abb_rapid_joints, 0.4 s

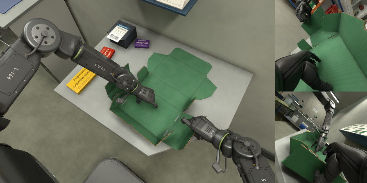R joints 82 57 -111 91 -17 41 78, 488 -162 97, 6 43 -90, 10 90 43, 31, tips 13 10 91, 13 69 92, 5 36 62, -8 34 56, -18 33 50. L joints 97 20 -142 90 -40 6 135, 503 42 13, 0 1 -100, -35 94 1, 47, tips 12 0 104, 13 -82 104, 5 -37 63, -8 -34 55, -18 -33 50. Torso joints 749. Base. Camera 267 -164 751, 32 34 -89, 61 -79 -8
T_ROB_R: MoveAbsJ [81.6,56.9,-110.6,90.9,-16.9,41.3,78.4], vmax, fine, tool0;
T_ROB_R: g_MoveTo 30.5;
T_ROB_R: Set_thumb [12.9,9.6,90.9];
T_ROB_R: Set_index [12.7,68.9,91.7];
T_ROB_R: Set_middle [5.4,36.5,62.0];
T_ROB_R: Set_ring [-8.3,33.7,55.5];
T_ROB_R: Set_little [-17.6,33.2,50.0];
T_ROB_L: MoveAbsJ [97.4,19.8,-141.6,90.2,-40.5,6.5,135.1], vmax, fine, tool0;
T_ROB_L: g_MoveTo 46.8;
T_ROB_L: Set_thumb [11.9,0.0,104.0];
T_ROB_L: Set_index [12.7,-81.9,104.1];
T_ROB_L: Set_middle [5.4,-36.8,62.8];
T_ROB_L: Set_ring [-8.4,-33.5,55.3];
T_ROB_L: Set_little [-18.0,-32.9,50.5];
Set_torso [749.2];
Set_base [0.0,0.0,0.0];

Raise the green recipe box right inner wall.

T_ROB_R: MoveAbsJ [87.2,45.8,-114.1,95.9,-19.7,28.2,89.7], vmax, fine, tool0;
T_ROB_R: g_MoveTo 29.8;
T_ROB_R: Set_thumb [13.0,10.5,90.2];
T_ROB_R: Set_index [12.3,68.9,91.7];
T_ROB_R: Set_middle [4.6,36.5,62.1];
T_ROB_R: Set_ring [-8.6,33.7,56.1];
T_ROB_R: Set_little [-17.4,33.2,50.1];
T_ROB_L: MoveAbsJ [94.6,20.7,-140.1,88.7,-41.2,6.7,133.6], vmax, fine, tool0;
T_ROB_L: g_MoveTo 31.6;
T_ROB_L: Set_thumb [12.0,-5.2,104.9];
T_ROB_L: Set_index [12.7,-80.4,104.8];
T_ROB_L: Set_middle [5.4,-36.8,63.1];
T_ROB_L: Set_ring [-8.6,-33.7,54.6];
T_ROB_L: Set_little [-17.9,-32.9,50.8];
Set_torso [747.9];
